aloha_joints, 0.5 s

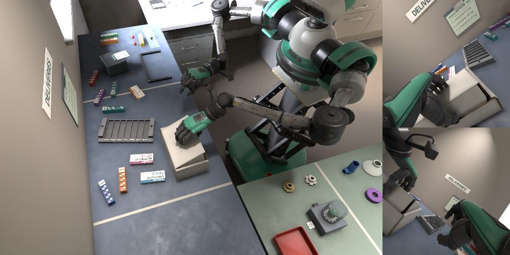R joints 85 55 -99 124 -15 -58 99, 565 -96 137, 68 14 -72, 71 15 69, 24, tips 15 20 125, 15 74 125, 7 44 74, -10 40 66, -22 40 59. L joints 98 40 -99 96 44 -57 71, 634 111 106, 19 -2 -98, -98 4 -19, 66, tips 15 -5 125, 21 -86 126, 3 -87 125, -13 -83 122, -28 -84 110. Torso joints 235. Base. Camera 861 685 922, -24 -58 -78, -93 38 1
[1.704, 0.702, -1.725, 1.682, 0.763, -0.996, 1.247, 0.69, 0.015, -0.005, 0.125, 0.021, -0.086, 0.126, 0.003, -0.087, 0.125, -0.013, -0.083, 0.122, -0.028, -0.084, 0.110, 1.477, 0.968, -1.736, 2.162, -0.255, -1.015, 1.721, 0.26, 0.015, 0.020, 0.125, 0.015, 0.074, 0.125, 0.007, 0.044, 0.074, -0.010, 0.040, 0.066, -0.022, 0.040, 0.059, 0.235, 0.000, 0.000, 0.000]

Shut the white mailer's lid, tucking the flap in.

[1.673, 0.722, -1.734, 1.725, 0.720, -1.000, 1.287, 0.85, 0.015, -0.001, 0.124, 0.021, -0.097, 0.125, 0.004, -0.097, 0.125, -0.013, -0.094, 0.122, -0.028, -0.094, 0.107, 1.477, 0.967, -1.735, 2.160, -0.253, -1.014, 1.721, 0.25, 0.015, 0.020, 0.125, 0.015, 0.074, 0.125, 0.007, 0.044, 0.074, -0.010, 0.040, 0.066, -0.022, 0.040, 0.059, 0.235, 0.000, 0.000, 0.000]
